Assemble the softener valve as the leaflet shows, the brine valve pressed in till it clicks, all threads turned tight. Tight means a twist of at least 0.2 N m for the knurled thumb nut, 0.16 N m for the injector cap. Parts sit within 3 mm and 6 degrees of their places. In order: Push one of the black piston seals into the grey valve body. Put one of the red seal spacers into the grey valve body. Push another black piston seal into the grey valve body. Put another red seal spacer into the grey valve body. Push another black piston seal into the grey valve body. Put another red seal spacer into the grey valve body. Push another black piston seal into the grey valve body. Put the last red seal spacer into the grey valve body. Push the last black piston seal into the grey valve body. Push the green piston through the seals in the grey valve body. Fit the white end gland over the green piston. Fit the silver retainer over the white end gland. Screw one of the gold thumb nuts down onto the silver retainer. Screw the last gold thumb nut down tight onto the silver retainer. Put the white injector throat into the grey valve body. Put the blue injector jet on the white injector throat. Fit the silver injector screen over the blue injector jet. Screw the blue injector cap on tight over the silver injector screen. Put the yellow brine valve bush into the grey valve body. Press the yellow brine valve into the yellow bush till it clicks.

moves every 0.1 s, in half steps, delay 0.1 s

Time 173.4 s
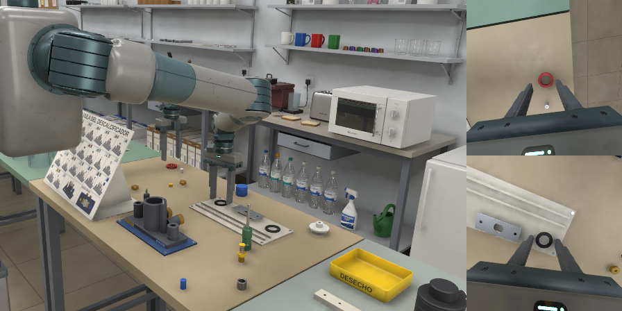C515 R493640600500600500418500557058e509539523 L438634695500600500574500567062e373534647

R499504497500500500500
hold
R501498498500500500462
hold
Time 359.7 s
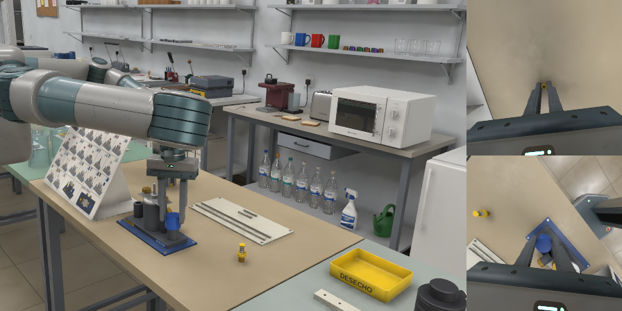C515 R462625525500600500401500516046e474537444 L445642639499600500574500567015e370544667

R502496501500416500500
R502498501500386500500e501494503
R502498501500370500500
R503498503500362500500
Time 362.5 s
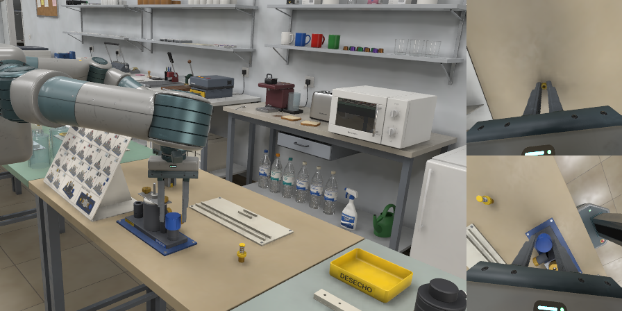C515 R462625525500600500401500485048e474537444 L445642639499600500574500567015e370543667

R503498503500360500500e503492508
R502498505500358500500
R501498507500358500500
R499498506500370500500
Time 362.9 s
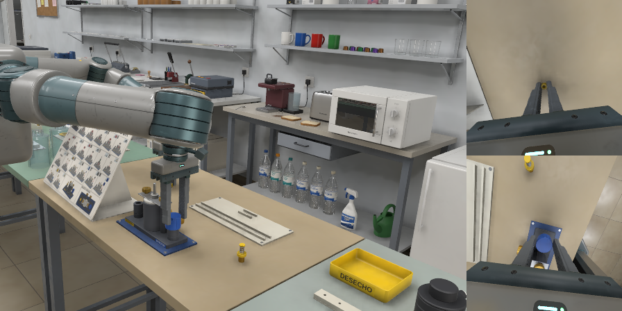C515 R463625526500600500443500418048e475536445 L445642639499600500574500567015e370544667

R498498506500392500500
R497498503500430500500
R497498501500470500489e503494508
R496498498500520500500
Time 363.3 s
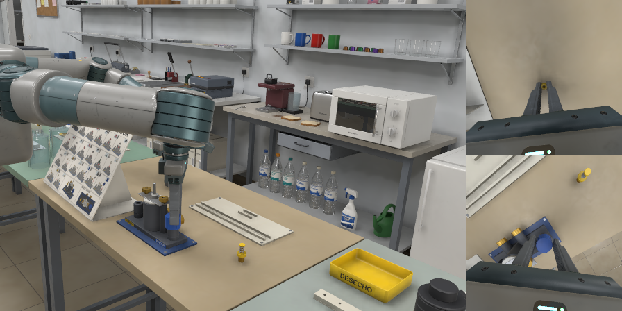C515 R463625527500600500506500400048e475536446 L445642639499600500574500567015e370544667

R497498497500562500500
R495498496500602500500
R496498494500626500500e497502497
R493498495500640500495
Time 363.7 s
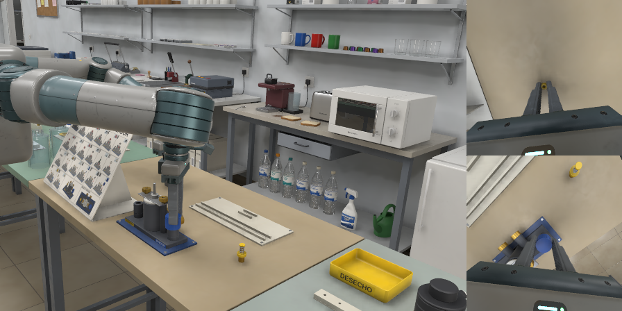C515 R463625526500600500481500402041e475536445 L445642639499600500574500567015e371543667

R493498495500642500500
R493498497500640500500
R492498499500638500500e501502503 Le503502497
R491498501498628499500 Le501510498
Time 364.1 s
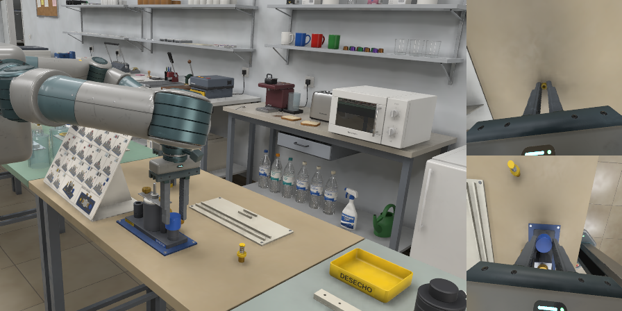C515 R463625525500600500415500447041e474537444 L445642639499600500574500567015e371543667

R493498501498612499500
R495498502500578500500
R497498503500542500500
hold
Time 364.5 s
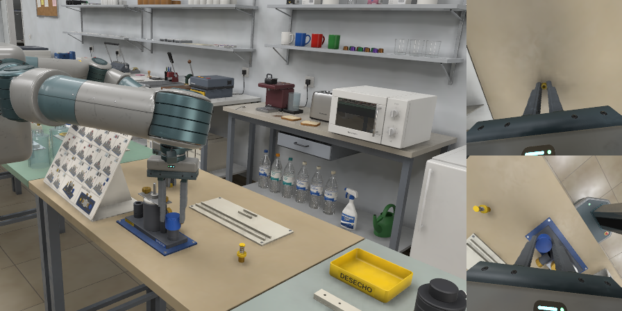C515 R462625525500600500401500512041e474537444 L445642639499600500574501567015e370544667

hold
hold
R499498502500468500510
R502498501500434500507
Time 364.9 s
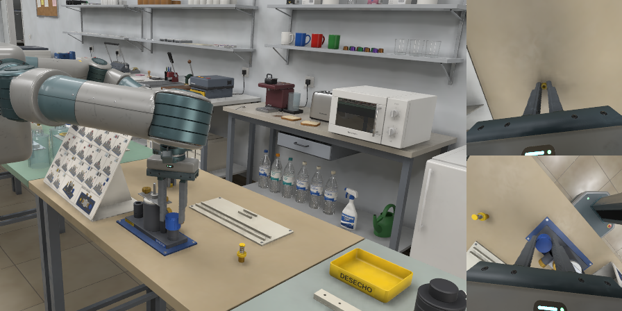C515 R462625525500600499402500519041e474537444 L445642639499600500574500567015e370544667

R504498502500396500500
R504496502500376500500
R503496503502366501500e502494505 Le503502497
R503498503502362501500
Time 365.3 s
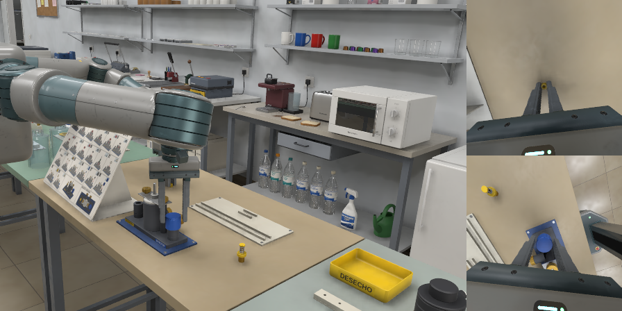C515 R463625526500600499405500470048e474537444 L445642639499600500574500567015e370544667

R502498505500358500500
R500498504500356500500
R499498506500368500500e507494514 Le503502497
R498498506500386500500
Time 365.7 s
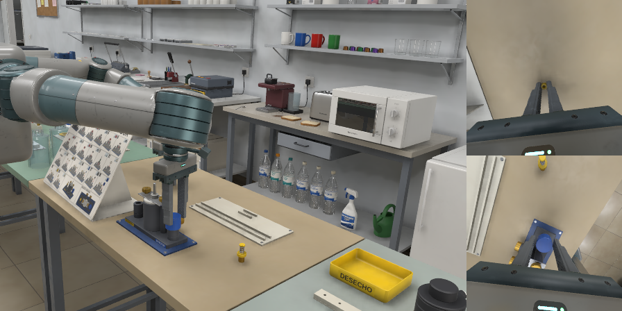C515 R463625526500600500458500409048e475536445 L445642639499600500574500567015e370544667

R498498504500422500500
R497498503500460500488
R498498499500512500500
R496498498500554500500
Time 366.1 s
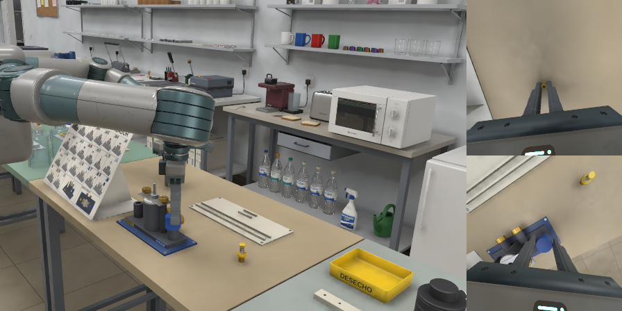C515 R464625527500600500509500400041e475536446 L445642639499600500574500567015e370544667

R495498496500596500500
R495500496500622500500e498502499
R493500495500638500500
R493500495500640500500
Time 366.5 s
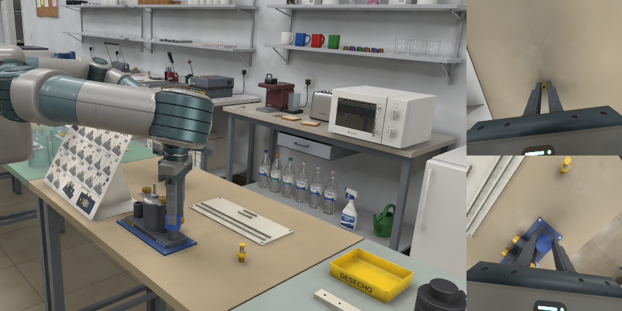C515 R463625526500600500466500406042e475536445 L445642639499600500574500567015e370544667

R491500496498640499500
R490500498498640499500e501502503 Le503502497
R491498501500632500500e502500505
R491498501500618500500e502500505
